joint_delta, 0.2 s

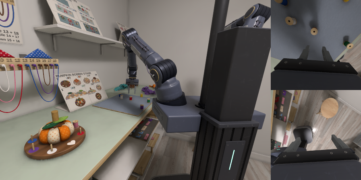R joints 9 7 -2 88 -20 82 -8, 408 -368 372, 0 0 -100, 0 -100 0, 110. L joints 21 44 10 88 -38 52 3, 504 324 100, -5 3 -100, -16 -99 -2, 44. Torso joints 577. Base. Camera -573 421 378, 97 -12 -23, -11 -99 3

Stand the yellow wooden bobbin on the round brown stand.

L448567499404513530540500 B500500500
